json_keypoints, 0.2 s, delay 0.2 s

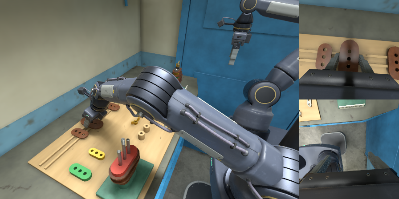R 199 -321 288, 0 0 -100, 0 -100 0, 110. L 720 113 36, 50 0 -87, -1 -100 0, 57. Base. Camera 250 502 534, 34 -76 -56, -91 -42 2
{"right": {"points": [199.4, -320.7, 408.3, 199.2, -255.6, 288.4, 199.1, -385.6, 288.3]}, "left": {"points": [660.0, 113.1, 139.9, 719.8, 74.2, 36.0, 720.6, 150.9, 36.1]}, "base": [0.0, 0.0, 0.000]}

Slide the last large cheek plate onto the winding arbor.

{"right": {"points": [199.4, -320.7, 408.3, 199.4, -255.6, 288.3, 199.3, -385.6, 288.3]}, "left": {"points": [640.5, 113.3, 177.9, 705.3, 90.1, 74.0, 694.3, 156.4, 74.0]}, "base": [0.1, 0.0, 0.000]}
